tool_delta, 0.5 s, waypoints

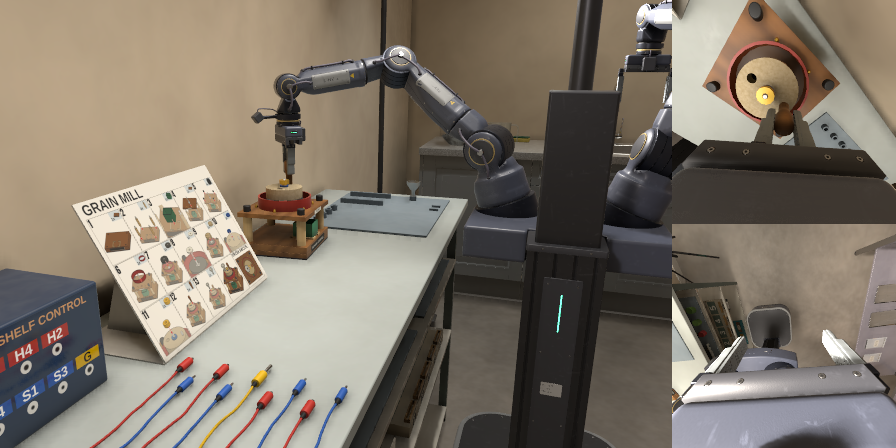R 889 75 1650, 0 100 0, 94 0 -35, 110. L -130 262 1527, 0 100 0, -36 0 93, 24. Base. Camera 474, 0 27 96, 100 0 0

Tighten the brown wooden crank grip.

R500500500500500500500 L500500504499500626490 B500500500
